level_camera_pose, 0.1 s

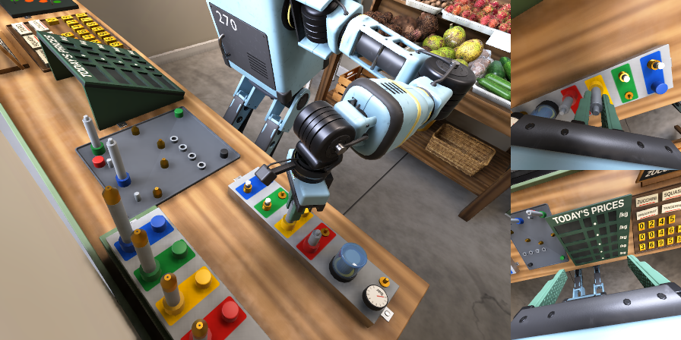R -380 201 837, 0 100 0, -69 0 72, 110. L 137 478 337, 0 100 0, -13 0 99, 18. Base. Camera 575, 9 73 67, 99 -12 0
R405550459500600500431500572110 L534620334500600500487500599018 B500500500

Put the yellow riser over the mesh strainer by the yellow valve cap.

L534620334500600500534500594011
